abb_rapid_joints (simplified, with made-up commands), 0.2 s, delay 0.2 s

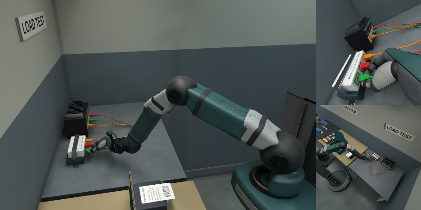R joints 52 62 87 -35 84, 552 -567 51, 91 -18 -38, -26 -95 -17, 3, tips 11 34 124, 16 60 126, 7 45 63. Torso joints 663. Base. Camera 580 384 705, -32 -84 -43, -93 36 0
MoveAbsJ [51.7,62.4,86.7,-35.2,83.9], v10, fine, tool0;
g_MoveTo 3.1;
Set_thumb [10.8,34.2,124.0];
Set_index [15.6,59.7,126.1];
Set_middle [6.9,44.9,63.1];
Set_torso [663.5];
Set_base [0.0,0.0,0.0];

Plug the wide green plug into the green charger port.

MoveAbsJ [51.4,62.0,86.4,-34.6,84.0], v20, fine, tool0;
g_MoveTo 0.0;
Set_thumb [19.0,67.6,109.1];
Set_index [22.5,25.3,108.0];
Set_middle [6.8,44.3,63.1];
